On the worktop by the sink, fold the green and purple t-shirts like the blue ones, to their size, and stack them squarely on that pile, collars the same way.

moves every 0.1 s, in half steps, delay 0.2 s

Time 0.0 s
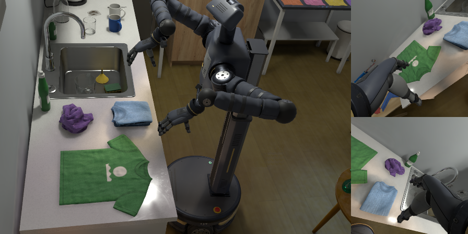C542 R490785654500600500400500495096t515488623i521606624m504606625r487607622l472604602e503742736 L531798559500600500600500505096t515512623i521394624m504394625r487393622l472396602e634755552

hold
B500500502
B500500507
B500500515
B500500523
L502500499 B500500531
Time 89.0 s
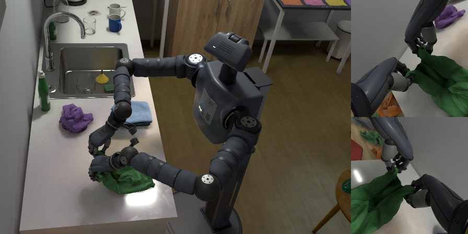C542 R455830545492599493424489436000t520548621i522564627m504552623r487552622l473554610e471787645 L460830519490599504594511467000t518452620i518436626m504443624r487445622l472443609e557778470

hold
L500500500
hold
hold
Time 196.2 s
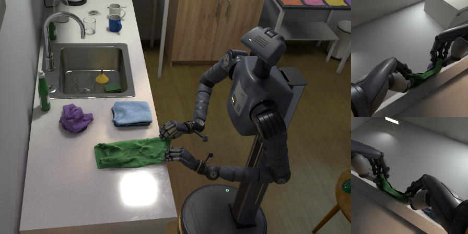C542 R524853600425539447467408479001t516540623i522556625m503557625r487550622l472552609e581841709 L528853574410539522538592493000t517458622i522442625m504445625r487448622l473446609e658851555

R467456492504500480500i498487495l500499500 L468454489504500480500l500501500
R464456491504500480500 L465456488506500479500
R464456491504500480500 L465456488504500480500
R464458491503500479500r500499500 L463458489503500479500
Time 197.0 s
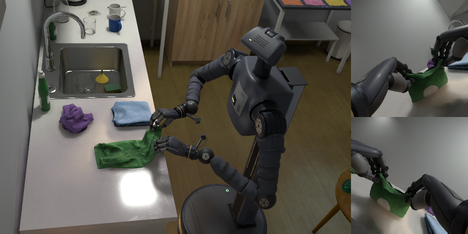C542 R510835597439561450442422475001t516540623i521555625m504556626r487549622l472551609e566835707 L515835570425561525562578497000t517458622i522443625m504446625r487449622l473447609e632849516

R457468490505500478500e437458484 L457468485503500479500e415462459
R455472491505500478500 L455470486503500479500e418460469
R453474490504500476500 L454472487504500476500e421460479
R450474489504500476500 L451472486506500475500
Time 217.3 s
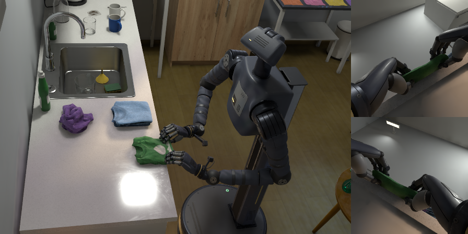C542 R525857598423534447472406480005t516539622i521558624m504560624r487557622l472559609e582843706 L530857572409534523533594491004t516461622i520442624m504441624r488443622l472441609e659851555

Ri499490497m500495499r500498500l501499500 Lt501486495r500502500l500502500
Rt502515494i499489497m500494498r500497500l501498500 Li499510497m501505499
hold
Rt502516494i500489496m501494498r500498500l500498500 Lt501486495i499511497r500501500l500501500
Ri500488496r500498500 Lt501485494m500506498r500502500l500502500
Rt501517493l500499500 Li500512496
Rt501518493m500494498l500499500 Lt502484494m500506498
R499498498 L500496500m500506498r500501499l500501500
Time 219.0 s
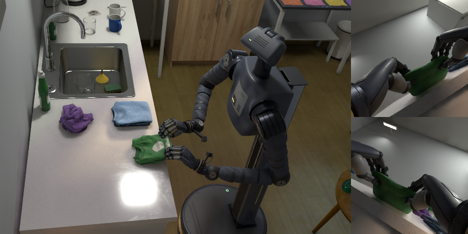C542 R522846597421531446475405483004t516538623i522556626m504557626r487551622l472552609e581843706 L527846571407531522530595493003t516461623i520442626m503443625r487449622l472447609e657852553

R474454497 L474454497502500504500t502481492m501508497l500501500
R474452497499500503500r501499500 L474454497
R474454497497500504500i498486494m500492496l500499500 L474454497500500504500
R473454500t501522491r500498500 L474454497
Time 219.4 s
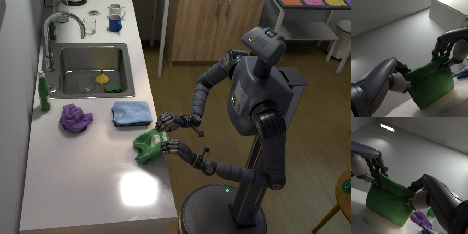C542 R517836597421528446477404484004t517538624i522556626m504556626r487550621l472552609e578842706 L522836571407528522527596494003t516461623i521443626m504444626r487449622l472447609e651854548

R473456500497500504500 L473454500502500504500t501480492r500501500
R474454502497500504500r500499500 L474456502502500504500
R473456504497500504500e476488501 L473456504500500504500i499514495
R473456509497500504500e475484503 L474456506500500504500
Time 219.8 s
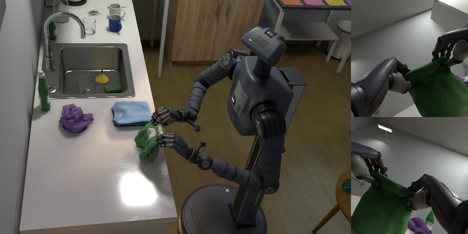C542 R512827597420526446478403485004t516538624i521556626m504556626r487550622l472551609e574841705 L517827570406526522525597494003t516461623i521443626m504444626r487450622l472448609e643855543

R475458508497500504500e478486504 L475458508502500504500
R478464509497500504500 L478464509502500504500
R481472507 L482470509502500504500
R486478507499500503500 L487478506
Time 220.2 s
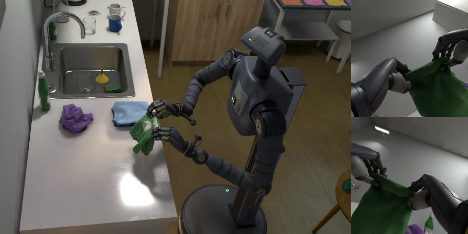C542 R506816598420523445481403488004t516538624i521556626m503556626r487549622l472551609e569838705 L511816572405523523522597495003t516461623i521443626m504444626r487450622l472448609e633856540

R491486504 L490486503499500503500
R496494502
R500498500 L500498500
hold
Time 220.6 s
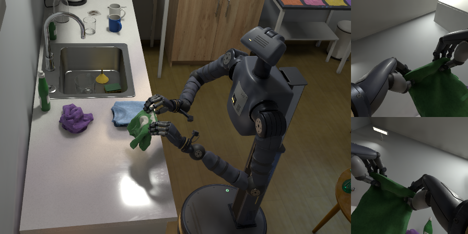C542 R502811599419521445483402488004t516538624i521557626m503556626r487549622l472551609e567836706 L507811573405521523520598495003t516461623i521443626m504444626r487450622l472448609e628856540

hold
hold
hold
hold
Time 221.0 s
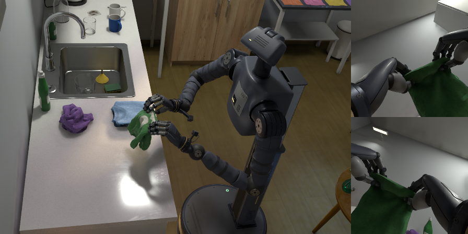C542 R502811599419521445483402488004t516538624i521557626m503556626r487549622l472551609e567836706 L507811573405521523520598495003t516461623i521443626m504444626r487450622l472448609e628856540

hold
hold
hold
hold
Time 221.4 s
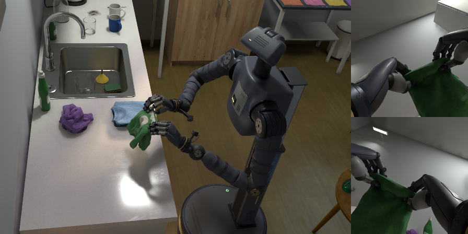C542 R502811599419521445483402488004t516538624i521557626m503556626r487549622l472551609e567836706 L507811573405521523520598495003t516461623i521443626m504444626r487450622l472448609e628856540

hold
hold
hold
hold
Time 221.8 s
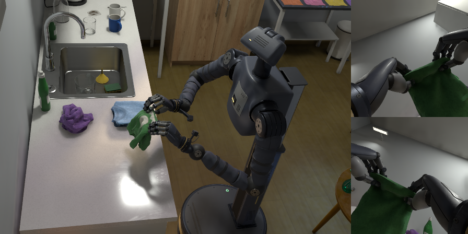C542 R502811599419521445483402488004t516538624i521557626m503556626r487549622l472551609e567836706 L507811573405521523520598495003t516461623i521443626m504444626r487450622l472448609e628856540

hold
hold
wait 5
Le499500494
hold
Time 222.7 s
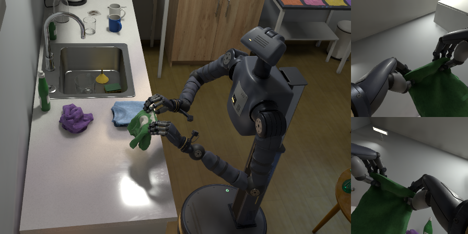C542 R502811599419521445483402488004t516538624i521557626m503556626r487549622l472551609e567836706 L507811573405521523520598495003t516461623i521443626m504444626r487450622l472448609e628856540

Le497498490
hold
Le497496484
L500500500e495494476
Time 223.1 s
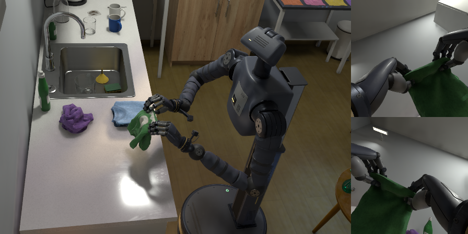C542 R502811599419521445483402488004t516538624i521557626m503556626r487549622l472551609e567836706 L507811573405521523520598495003t516461623i521443626m504444626r487450622l472448609e627856539

Le493492468
Le489488454
Le482480435
Le475472421
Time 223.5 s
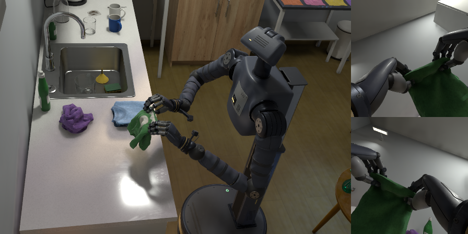C542 R502811599419521445483402488004t516538624i521557626m503556626r487549622l472551609e567836706 L507811573405521523520598495003t516461623i521443626m504444626r487450622l472448609e626855534

Le469464417
Le462458418
Le461454424
L501500502e458450432
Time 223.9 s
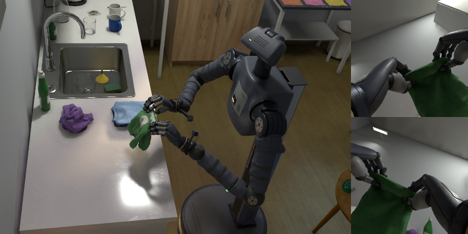C542 R502811599419521445483402488004t516538624i521557626m503556626r487549622l472551609e567836706 L507811573405521523520598495003t516461623i521443626m504444626r487450622l472448609e621850518

Le457446439
Le455444444
Le456446450
Le456446459
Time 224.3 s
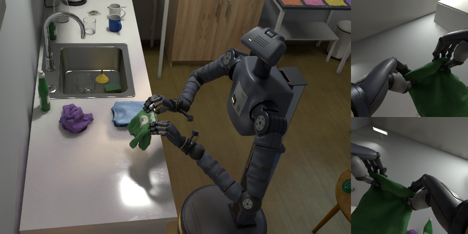C542 R502811599419521445483402488004t516538624i521557626m503556626r487549622l472551609e567836706 L507811573405520523520598495003t516461623i521443626m504444626r487450622l472448609e613839503

Le456444464
Le456442468
Le457446476
R496500506 L495500504e466466490
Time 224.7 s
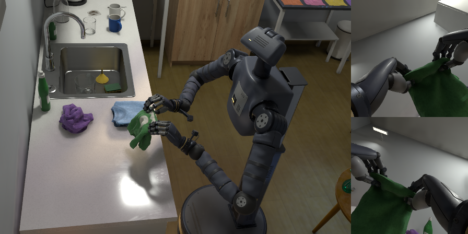C542 R502811599419521445483402488004t516538624i521557626m503556626r487549622l472551609e567836706 L507811573405520523520598495003t516461623i521443626m504444626r487450622l472448609e603827494

R490500512 L488500512e476492505
R482500522 L482500522e481514520
R476500529 L476498529e478522528
R469500537 L471498536e470522535
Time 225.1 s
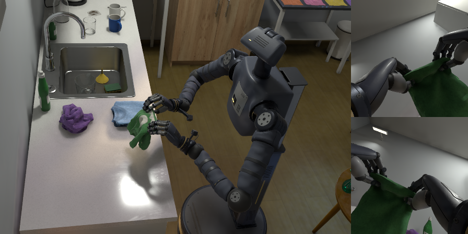C542 R502811600419521445483402488004t516538624i521557626m503556626r487549622l472551609e566836707 L507811573405520523520598495003t516461623i521443626m504444626r487450622l472448609e596820491

R465498542 L466500543e461518539
R462500545 L462500545e458514543
R462500545 L462500545e459512544
R462500545 L462500545e459510544
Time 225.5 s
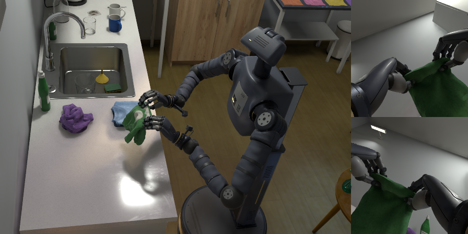C542 R495811608419521445483402488004t516538624i521557626m503556626r487549622l472551609e566831712 L500811581405521523520598495003t516461623i521443626m504444626r487450622l472448609e590824498

R462502545 L464500544
R464500544 L464500544502500499500
R464500544 L462500545
R461500543 L461500543
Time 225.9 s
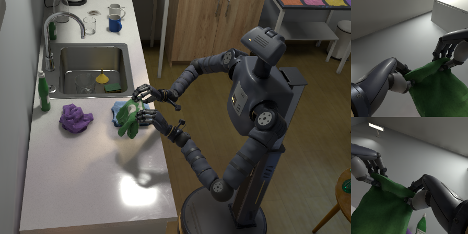C542 R488811616419521445483402488004t516538624i521557626m503556626r487549622l472551609e566825718 L493811590405520523520598495003t516461623i521443626m504444626r487450622l472448609e581827508

R461500543 L463500543e464498544
R462500545 L463500543e464494544
R464500544 L461500543
R463502543 L462502545
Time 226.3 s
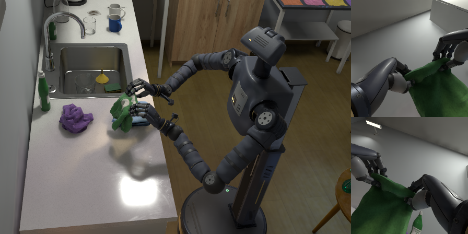C542 R478812627419521445483402488004t516538624i521557626m503556626r487549622l472551609e566820722 L483811601405521523520598496003t516461623i521443626m504444626r487450622l472448609e573828518

R461504543 L464504544e466486545
R461508543 L463506543e466482545
R463510543 L462508541
R463512543 L463512543
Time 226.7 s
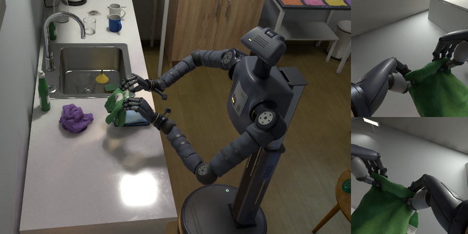C542 R470812637419521445483402488004t516538624i521557626m503556626r487549622l472551609e565816725 L475812611405521523520598496003t516461623i521443626m504444626r487450622l472448609e566826529

R463512543 L463512543
R467512536 L468512535
R473510527e479470502 L474510528
R481508516e462442505 L480508523
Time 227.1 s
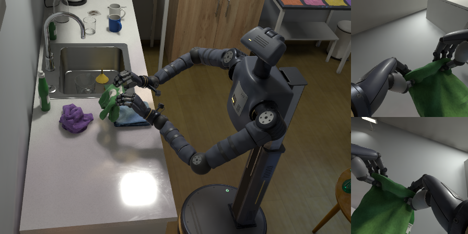C542 R462815646419521445483402488004t516538624i521557626m503556626r487549622l472551609e563812726 L466814620405521523520598496003t516461623i521443626m504444626r487450622l472448609e561824540

R486504509500500500500e455428504 L486504516e488486521
R489504514e460430500 L490504512e488486512
R493502517500502500500e476452501 Le492490506
hold
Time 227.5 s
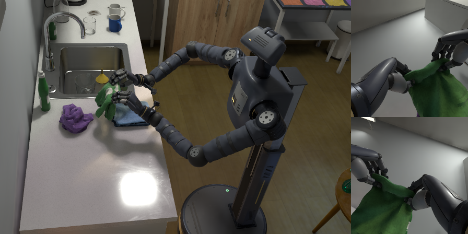C542 R457816650419520444483402489004t516538624i521557626m503556626r487549622l472551609e556802726 L462816625405521523520598496003t516461623i521443626m504444626r487450622l472448609e559822547

hold
hold
hold
hold
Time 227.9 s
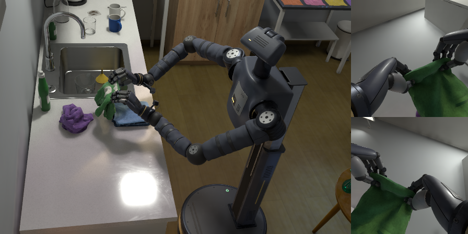C542 R456817652419520445483402489004t516538624i521557626m503556626r487549622l472551609e553796726 L461816626405521523520598496003t516461623i521443626m504444626r487450622l472448609e558821548

hold
L500500500
hold
hold
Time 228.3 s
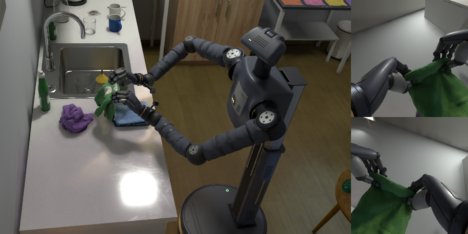C542 R456817652419520445483402489004t516538624i521557626m503556626r487549622l472551609e553796726 L461816626405521523520598496003t516461623i521443626m504444626r487450622l472448609e558821548

hold
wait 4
R502504499 L502504499
R504510498e495494498 L504510500e497496499
R506516499e494494496 L507518501
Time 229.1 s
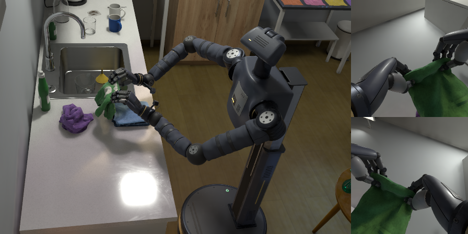C542 R456817652419520445483402489004t516538624i521557626m503556626r487549622l472551609e553796726 L461816626405521523520598496003t516461623i521443626m504444626r487450622l472448609e558821548

R509516500502498499500 L510518502498500501500
R519516502 L520518504
R529514504500500500500 L529514506
R534514506 L534514506
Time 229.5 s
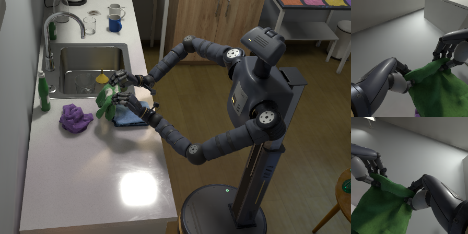C542 R457820652419521445483402488004t516538624i521557626m503556626r487549622l472551609e552796726 L462820626405521523520598495003t516461623i521443626m504444626r487450622l472448609e558821548

R534514506 L534514506499500498500
R532514507502500499500 L531514505
R532514507501500497500 L531514505501500497500
R531514505501500497500 L531514505500500496500
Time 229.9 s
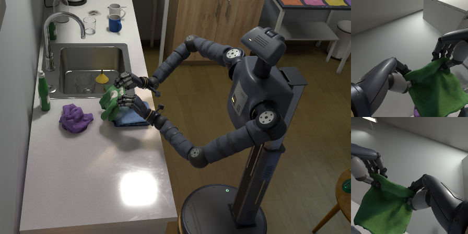C542 R464823653419521445483402488004t516538624i521557626m503556626r487549622l472551609e555796728 L469823627405521523520598495003t516461623i521443626m504444626r487450622l472448609e561825547

R531514505503498496500 L531514505
R531516505503498496500 L529516506498500496500
R529518506503500496500 L529518506498500496500
R529518504503500496500 L529520506500500496500e509508496
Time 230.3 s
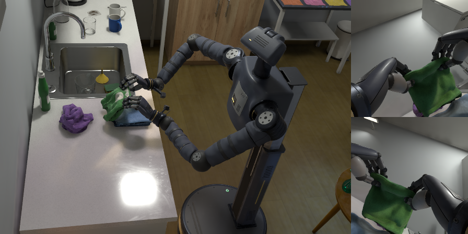C542 R471826654420524445480403487004t516538624i521556626m503556626r487549622l472551609e559795731 L476826628405524523523597494003t516461623i521443626m504444626r487450622l472448609e564828545

R527520505503500496500 L527520505500500496500e509508496
R527522505503500496500 L527520505497500495500e511512495
R527522505505500496500 L527522505497500495500
R527522505504500494500 L527522505499500494500
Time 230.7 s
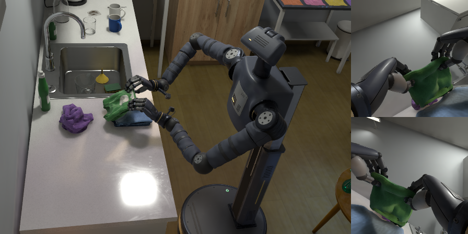C542 R477830656421527445478404485004t516538624i521556626m503556626r487549622l472551609e562794733 L482830630406527522526596494003t516461623i521443626m504444626r487450622l472448609e566830544

R526522503504500494500 L525522506499500494500
R524522504504500494500 L525524506498500492500
R524524504504500494500 L524524504498500492500l500501500
R524524504505500493500 L524522504498500492500
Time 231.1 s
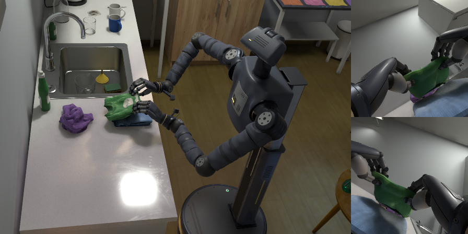C542 R483836657422532446474405482004t516538624i521556626m503556626r487549622l472551609e564794734 L487835631408531522530595493003t516461623i521443626m504444626r487450622l472448609e569834544

R524524504505500493500 L522524505497500490500
R520522504505500493500 L520522504497500490500
R517518503505500493500 L517518503498500492500
R512512501504500494500 L512514501499500494500
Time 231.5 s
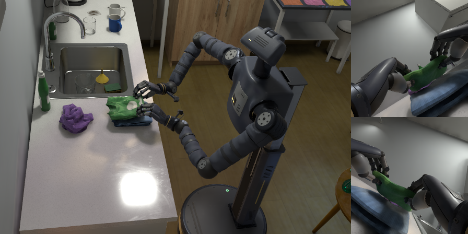C542 R488841658423537448469407479004t516538624i521556626m503556626r487549622l472551609e567794736 L492841632410538521536593491003t516462623i521443626m504444626r487450622l472449609e572836543

R507510501502500495500 L507510501500500496500
R504506500 L504504500
Lm501508497
hold
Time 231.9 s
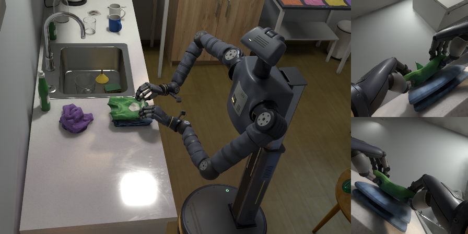C542 R490844658425542449465409476004t516537624i521556626m503556626r487549622l472551609e568793736 L495844632412542521541591490003t516462623i521443626m504444626r487450622l472449609e574838543

Lr500501500
Li499514494
Lm500508496
hold
Lt501479492
hold
L502500499499500498500
R503500501502500499500 L503502501
